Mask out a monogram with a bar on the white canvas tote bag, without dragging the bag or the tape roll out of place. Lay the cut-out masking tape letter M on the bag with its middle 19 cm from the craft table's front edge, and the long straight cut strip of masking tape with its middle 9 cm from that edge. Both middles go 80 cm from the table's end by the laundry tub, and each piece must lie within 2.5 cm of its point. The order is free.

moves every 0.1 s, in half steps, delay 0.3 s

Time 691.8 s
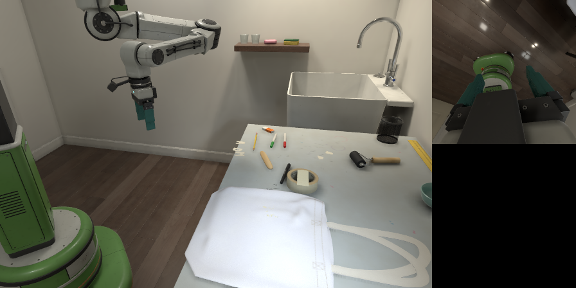C526 R437594480500600500548500412094e491529542

hold
Re502494499
Re507476492
Re511458484
Re513442477
Re512434473
Re510438470
Re506450478
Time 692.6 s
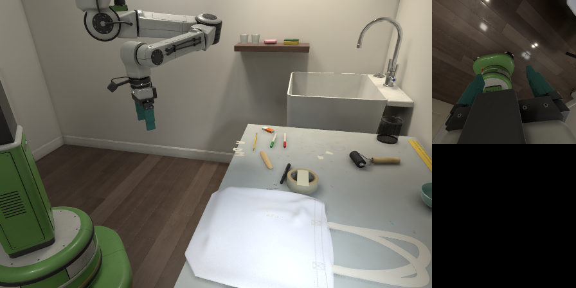C526 R437594480500600500548500412094e493521538

hold
hold
hold
R511500504499504498460
R524504509498510497460
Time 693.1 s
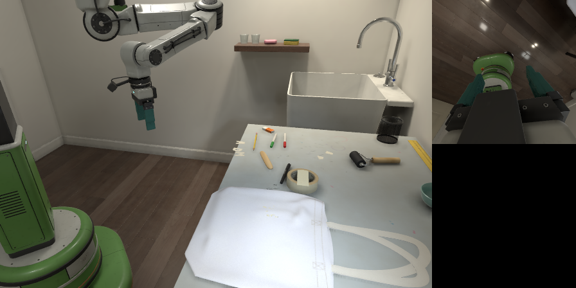C526 R437594480500600500548500412094e495511534

R543508517496518495460e484466548
R561510524495526494460
R581514531494534489460
R596520537493540488460e457448586
R602522541493542485460e454450575
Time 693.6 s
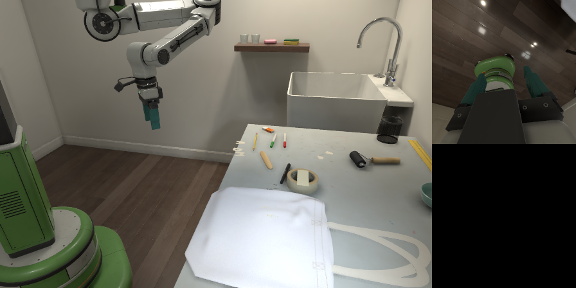C526 R446596483503600497537496407074e492505544

R604524541493542485500e456456561
R603528539495542484500
R603530539495542484500e463498556
R600534539497542482500e469510549
R599536540497542482500e473520541
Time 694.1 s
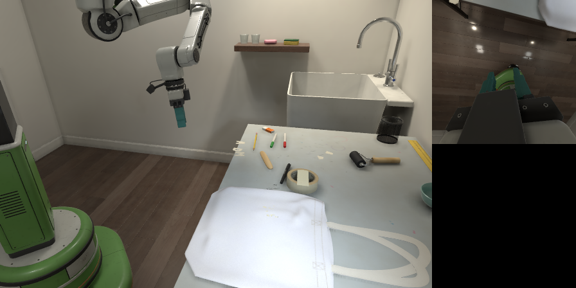C526 R473602493513598489500488401032e481494563

R598538539499542483500e480526533
R598538539501540482500e483538531
R591538534500536480500e485542529
R586538533499534483500e482554532
R579538530501532484500e479568531
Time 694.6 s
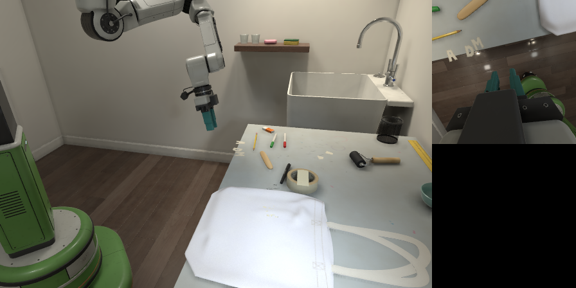C526 R499612503522595480462490408025e475499574

R572536528502528483500e484562522
R558530523501524484500e486550518
R549524518501520489500e487544515
R534518514501514492500
R522510509501508494500
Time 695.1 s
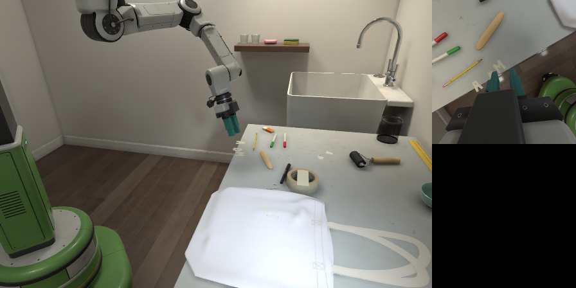C526 R519621510529592473438497422025e471514580

R510504503500504497500
hold
hold
R500498500
hold
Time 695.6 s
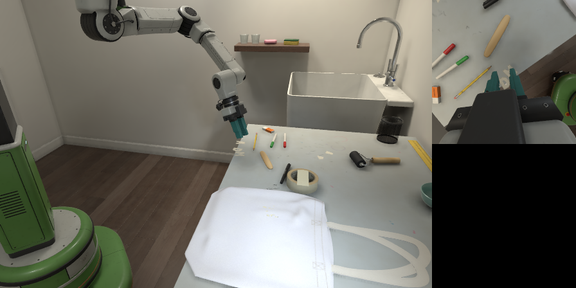C526 R524624512531591471432500427025e469519581

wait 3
Re498504501
R499498498e496504505
Re496504505
Re496506505
R501496502e495506504
Re494508505
hold
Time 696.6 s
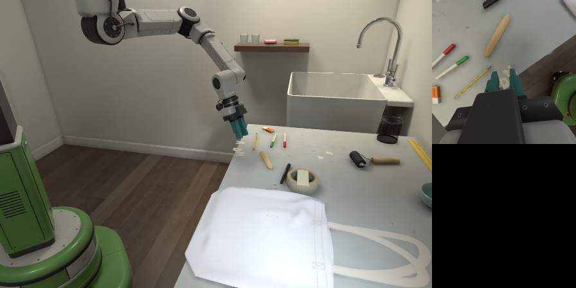C526 R524624512531591471432500427025e469520582

Re492508506
Re490512507
Re489516506
Re489512506
Re489514506
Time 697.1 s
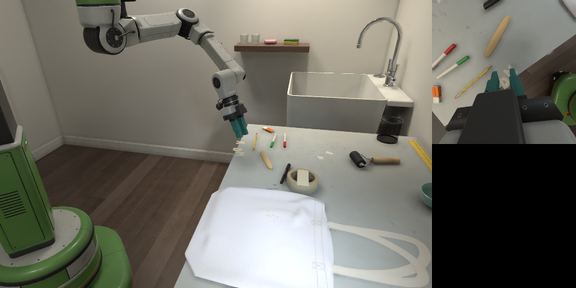C526 R524624512531591471432500427025e467522583

R500498500e489514506
Re489514506
Re490514503
Re488516504
Re488518504
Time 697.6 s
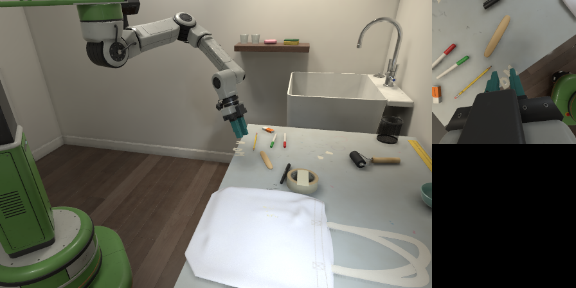C526 R524624512531591472432500427025e464526584

Re488516504
Re490516503
Re490516503
R500500500e488516501
Re488518501
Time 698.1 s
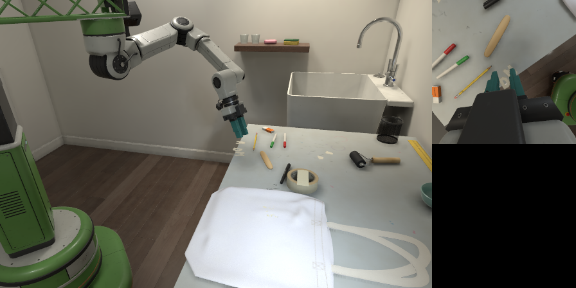C526 R524624512531591472432500427025e462530585

Re487518503
R500500500e488516501
Re493514500
hold
Re496506501
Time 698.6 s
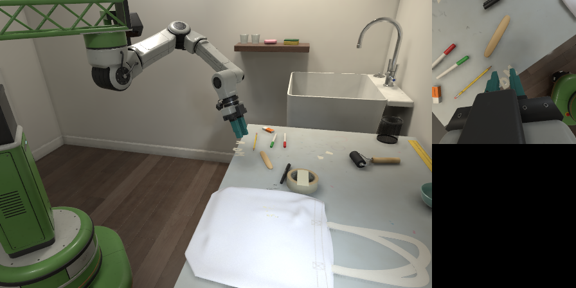C526 R524624512531591472432500427025e459534586

hold
hold
hold
hold
hold
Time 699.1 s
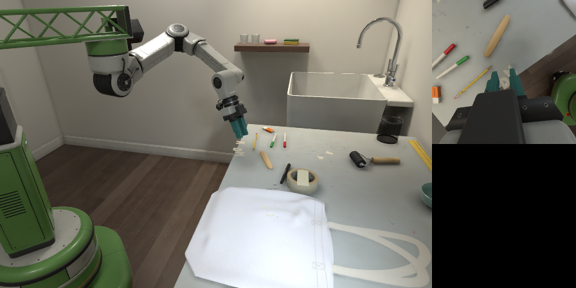C526 R524624512531591471432500427025e458536586

R500502497
R501508494504500505500
R501516492509502508500
R505528486514502515500
R507536482519504521500
R509542478523504523500
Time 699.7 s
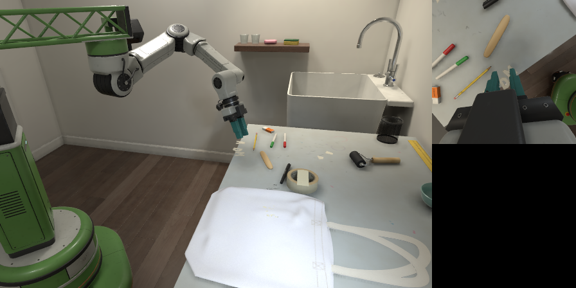C526 R525625512529592473432500427025e460536584

R506542478523504523500
R504540479521502521500e559516435
R504536482520502520500e551516438
R503530488514502515500e536516455
R504524495509502508500
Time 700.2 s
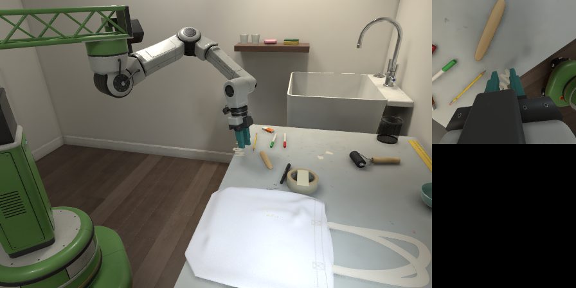C526 R526635507511599490429500429025e476540569

R502518499
R500516497501500502500
R500512500
R500508500
hold
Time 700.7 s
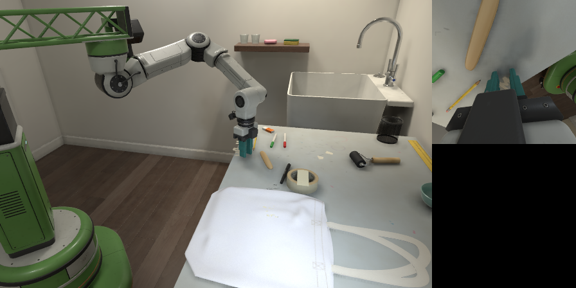C526 R527642504501600499428500430025e482544562

hold
hold
R500506500500500500475
hold
hold
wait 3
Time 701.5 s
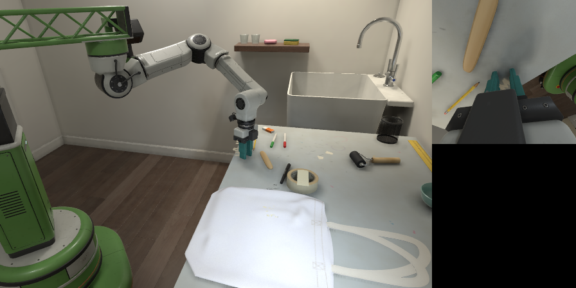C526 R527643504500600500429500430021e482545561

hold
R500506500
hold
R500502500498500497500
R498498501492500493500
R497494502487500487500
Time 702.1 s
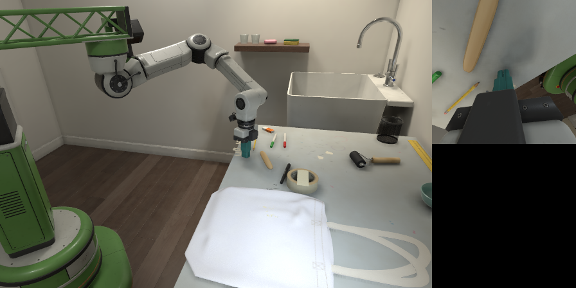C526 R527643504500600500429500430001e482545561

R497488502484500482500
R496486505479500479500e460490550
R496486505475500474500
R496486505474500472500
R495484504472500473500
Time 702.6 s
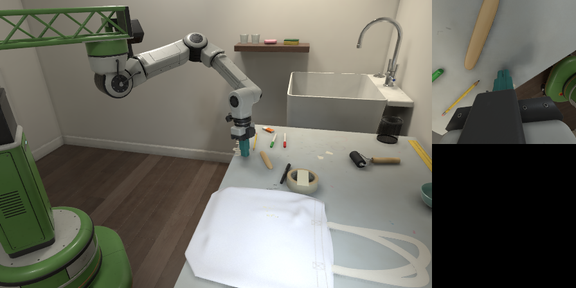C526 R526642505510599490429500430001e478544567

R496484505472500473500e447514556
R496482505474500472500e448514550
R494482505475500474500e448520547
R494482505477500477500e452524542
R494482505481500482500e457520536
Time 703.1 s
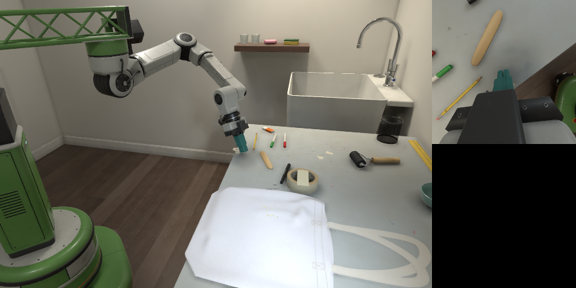C526 R525638506536587465429500430001e463545585

R492480506483502485500e462514526
R490480507487502487500e462512526
R492480509489500489500e466512521
R490478507490500490500e466504521
R490480510494500495500e469500519
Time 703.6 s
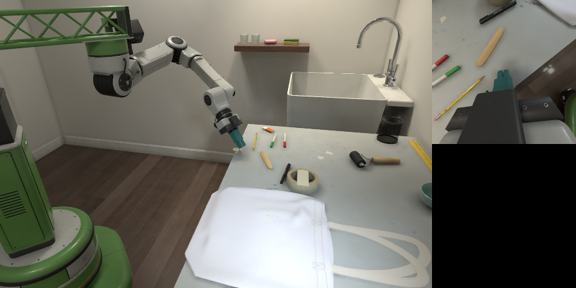C526 R523633508548573451429500430001e451550594

R489478511498500497500
R487478510
R490476510502500503500
R493476508505500506500
R494478505506500505500
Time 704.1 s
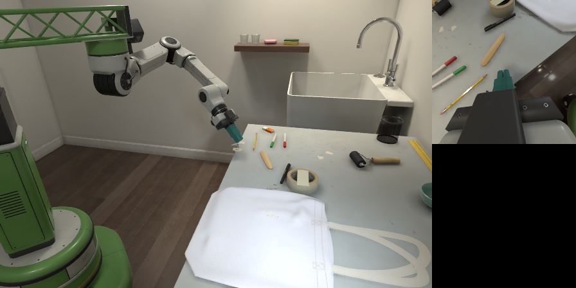C526 R521628510552567447429500430001e445550598

R494484502504500505500
R498492501502500503500
hold
R500498500
hold
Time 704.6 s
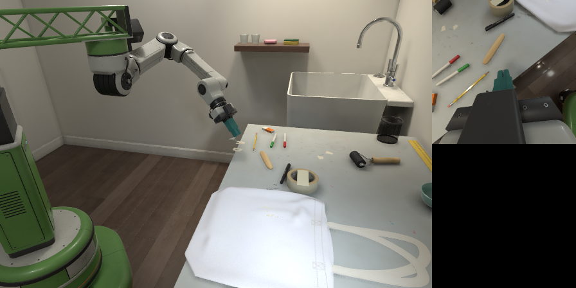C526 R519622512549571450429500430001e442545598

hold
hold
R502500486501500502500
R504498466503500500500
R507496437506500501500e559480462
R510496414507500502500
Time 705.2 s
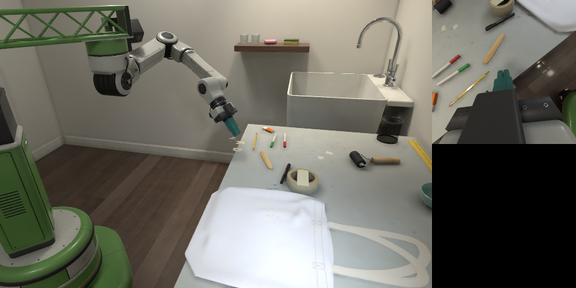C526 R519622512549572450429500430001e443544597

R513496399507500502500
R514492396508500501500
R513494395508498501500e587504426
R514494393507498502500e584500416
R514494393508500504500e579500409
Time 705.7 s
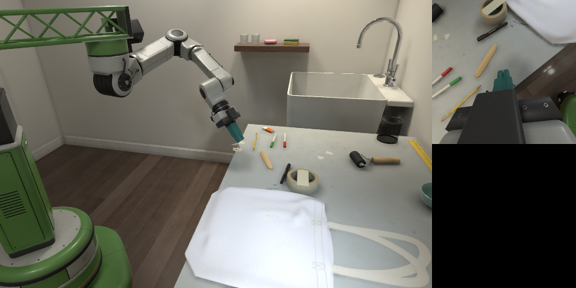C526 R522622492548575454428503430001e463542584

R513492395510500503500e573500404
R511492393508500501500e565498400
R514496393507500502500e557498396
R514500393507500502500
R513502395508500501500
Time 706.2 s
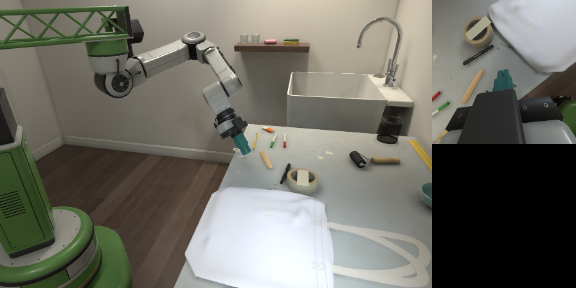C526 R525620464546579460429506430001e483542559

R513506395508500501500e536510389
R513508395507500502500e529514387
R513510395507500502500e522518387
R513510395507500502500e515522388
R513510395507500502500e508526388
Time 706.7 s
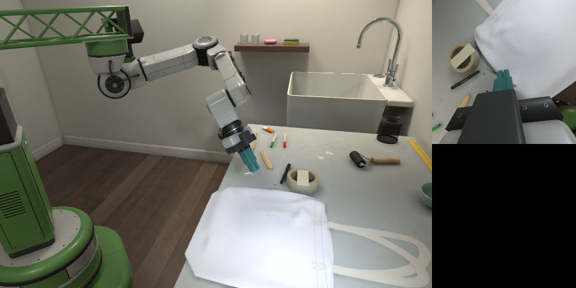C526 R528621436545583466429510431001e493545530

R513510395508500501500e499526387
R513510395508500501500e493532385
R513510395507500502500e484532384
R515514401508500501500e474532384
R516516409511500501500
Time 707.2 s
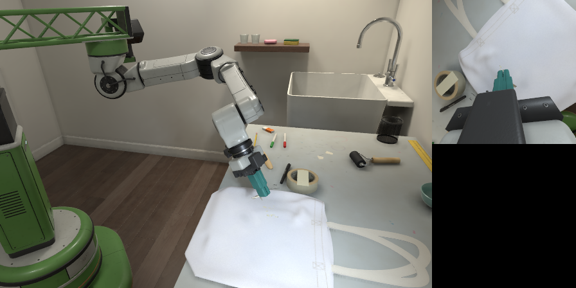C526 R531624407543586472428513432001e494552499

R517526429517498502500
R518530451520496503500
R515528473518498501500
R511520489513498500500
R506510498
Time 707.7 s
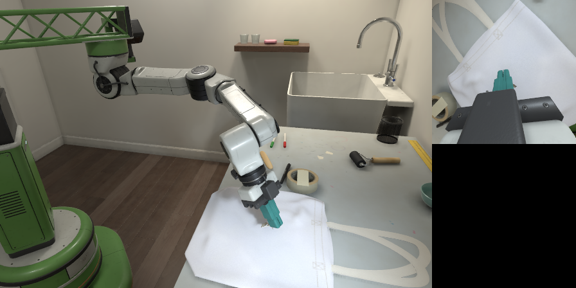C526 R535629384540590483429519433001e484562469

R502502499502500499500
hold
hold
hold
R500504500
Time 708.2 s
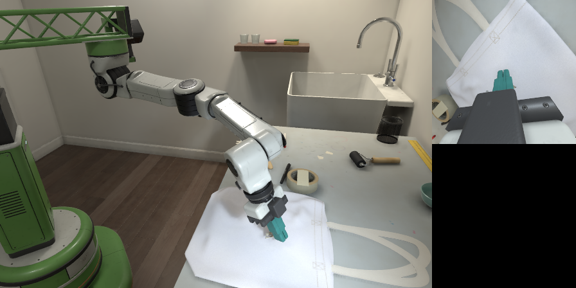C526 R537633382540591490429524434001e479566462

R500510497502500499500
R498516494
R497520492504500499500
R494520492
R490516487499500498500
R491514489494500499500
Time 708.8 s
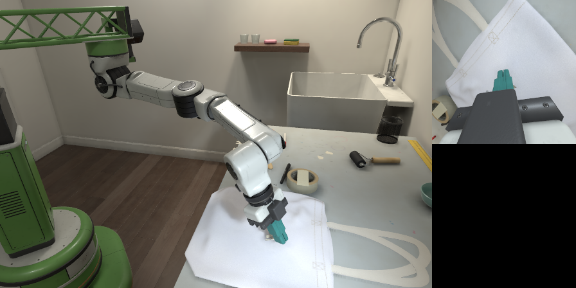C526 R536635381540591491429525434001e477568459

R493516490494500502500
R495514494494500505500
R496510495492500503500
hold
hold
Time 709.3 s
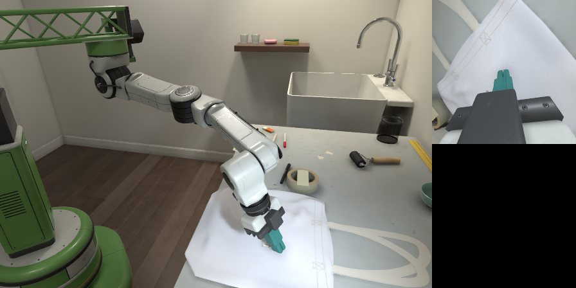C526 R535640378540591489429523433001e476571458

hold
hold
R500498500495502496500
R500498500485504494500
R501496502477504490500e540480562
